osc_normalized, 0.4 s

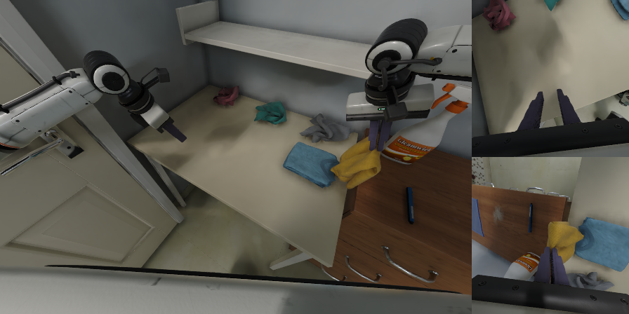R 460 -367 991, -1 -48 -88, 43 79 -44, 4. L 534 223 932, 33 -18 -93, -67 -73 -10, 33. Base. Head 3 52. Camera 146 4 1309, 62 3 -78, 5 -100 0

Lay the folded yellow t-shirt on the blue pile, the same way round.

[0.098, 0.180, -0.030, 0.000, 0.000, 0.000, 0.90, 0.000, 0.000, 0.000, 0.000, 0.000, 0.000, 0.48, 0.000, 0.000, 0.000, 0.000, 0.000]
